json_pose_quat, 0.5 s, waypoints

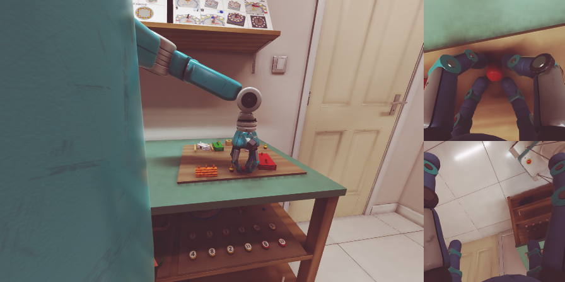R 274 -390 1247, 0 0 -100, 0 100 0, 126, tips 0 -73 123, 72 0 123, 0 72 123, -72 0 123. L 429 393 823, -1 1 -100, -98 -19 1, 26, tips 0 20 123, 20 0 123, 0 -19 123, -20 0 123. Base. Head 60 16. Camera 124 80 1035, 49 83 -27, 86 -51 0
{"right": {"position": [0.274, -0.390, 1.247], "rotation": [0.001, 0.000, -1.000, 0.000], "gripper": 0.126, "thumb": [0.000, -0.073, 0.123], "index": [0.072, 0.000, 0.123], "middle": [0.000, 0.072, 0.123], "ring": [-0.072, 0.000, 0.123]}, "left": {"position": [0.429, 0.393, 0.823], "rotation": [0.000, 0.773, -0.634, -0.004], "gripper": 0.026, "thumb": [0.000, 0.020, 0.123], "index": [0.020, 0.000, 0.123], "middle": [0.000, -0.019, 0.123], "ring": [-0.020, 0.000, 0.123]}, "base": [0.000, 0.000, 0.000], "head": [1.039, 0.278]}

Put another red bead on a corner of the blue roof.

{"left": {"position": [0.428, 0.393, 0.824], "gripper": 0.010, "thumb": [0.000, 0.011, 0.123], "index": [0.012, 0.000, 0.123], "middle": [0.000, -0.011, 0.123], "ring": [-0.012, 0.000, 0.123]}, "head": [1.037, 0.279]}
